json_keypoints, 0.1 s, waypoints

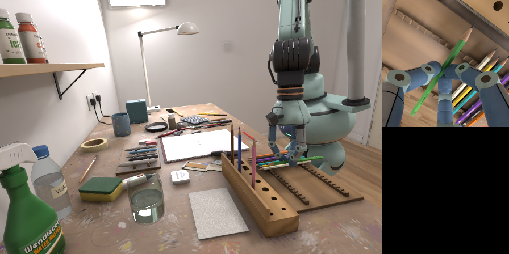R 349 466 70, 4 12 -99, 5 -99 -12, 4, tips 0 -15 149, 7 4 146, -7 3 146. Base. Camera 669 903 328, -16 -94 -30, -98 19 -7
{"arm": {"points": [344.6, 451.2, 188.5, 348.6, 477.5, 70.9, 349.8, 454.1, 68.1], "thumb": [0.0, -14.7, 149.0], "index": [6.5, 3.5, 145.9], "middle": [-6.5, 3.3, 146.1]}, "base": [0.0, 0.0, 0.000]}

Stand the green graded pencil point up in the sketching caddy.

{"arm": {"points": [341.1, 421.1, 197.9, 367.3, 484.4, 98.8, 370.6, 466.6, 90.3], "thumb": [0.0, -4.2, 144.6], "index": [0.6, -4.1, 141.2], "middle": [-0.5, -5.5, 141.2]}, "base": [0.4, 0.0, 0.000]}
